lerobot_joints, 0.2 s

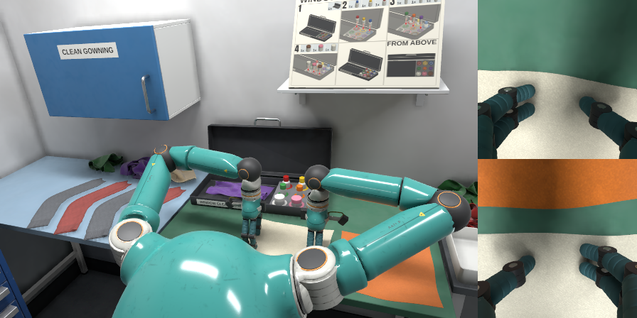R joints 128 88 -70 139 113 -91 -99, 359 -199 17, -2 0 -100, -100 1 2, 49, tips 0 -33 145, 12 33 147, -12 32 147. L joints 137 47 -76 118 -70 88 101, 371 -5 18, -4 -1 -100, 100 -1 -4, 49, tips 0 33 145, 12 -33 147, -12 -33 147. Torso joints 265. Base. Camera -465 -302 698, 85 33 -42, 33 -94 -8
{"right_j1.pos": 127.9, "right_j2.pos": 88.1, "right_j3.pos": -69.8, "right_j4.pos": 138.5, "right_j5.pos": 113.2, "right_j6.pos": -90.6, "right_j7.pos": -99.0, "right_grip.pos": 39, "right_thumb_x.pos": 0.0, "right_thumb_y.pos": -33.4, "right_thumb_z.pos": 145.4, "right_index_x.pos": 11.5, "right_index_y.pos": 32.7, "right_index_z.pos": 146.6, "right_middle_x.pos": -11.5, "right_middle_y.pos": 32.2, "right_middle_z.pos": 147.0, "left_j1.pos": 137.3, "left_j2.pos": 46.7, "left_j3.pos": -75.5, "left_j4.pos": 117.7, "left_j5.pos": -69.9, "left_j6.pos": 87.5, "left_j7.pos": 101.1, "left_grip.pos": 39, "left_thumb_x.pos": 0.0, "left_thumb_y.pos": 33.1, "left_thumb_z.pos": 145.2, "left_index_x.pos": 11.5, "left_index_y.pos": -32.5, "left_index_z.pos": 146.8, "left_middle_x.pos": -11.5, "left_middle_y.pos": -33.0, "left_middle_z.pos": 146.9, "t1.pos": 265.2, "forward.pos": 0.0, "left.pos": 0.0, "turn_left.pos": 0.0}

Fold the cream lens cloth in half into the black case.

{"right_j1.pos": 127.7, "right_j2.pos": 88.0, "right_j3.pos": -69.9, "right_j4.pos": 138.6, "right_j5.pos": 112.8, "right_j6.pos": -90.4, "right_j7.pos": -98.9, "right_grip.pos": 39, "right_thumb_x.pos": 0.0, "right_thumb_y.pos": -33.4, "right_thumb_z.pos": 145.8, "right_index_x.pos": 11.5, "right_index_y.pos": 32.1, "right_index_z.pos": 146.6, "right_middle_x.pos": -11.5, "right_middle_y.pos": 32.0, "right_middle_z.pos": 146.9, "left_j1.pos": 136.9, "left_j2.pos": 46.6, "left_j3.pos": -75.7, "left_j4.pos": 117.4, "left_j5.pos": -69.8, "left_j6.pos": 87.4, "left_j7.pos": 100.7, "left_grip.pos": 39, "left_thumb_x.pos": 0.0, "left_thumb_y.pos": 33.8, "left_thumb_z.pos": 145.6, "left_index_x.pos": 11.5, "left_index_y.pos": -32.3, "left_index_z.pos": 146.9, "left_middle_x.pos": -11.5, "left_middle_y.pos": -32.9, "left_middle_z.pos": 146.9, "t1.pos": 265.0, "forward.pos": -0.1, "left.pos": 0.0, "turn_left.pos": 0.0}
